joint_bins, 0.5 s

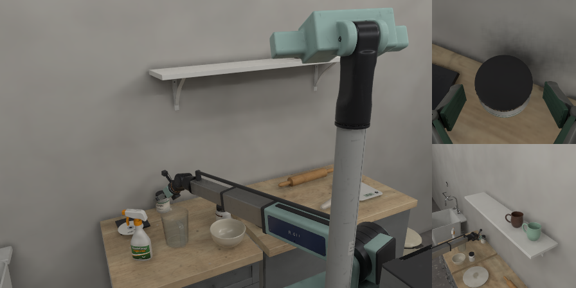R joints -14 84 206 206 14 -35 162, 1047 290 76, 69 32 -64, 42 -91 0, 96. Torso joints 694. Camera -485 629 890, 87 -37 -33, -41 -91 -5

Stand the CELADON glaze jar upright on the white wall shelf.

128 123 133 133 129 133 127 255 128
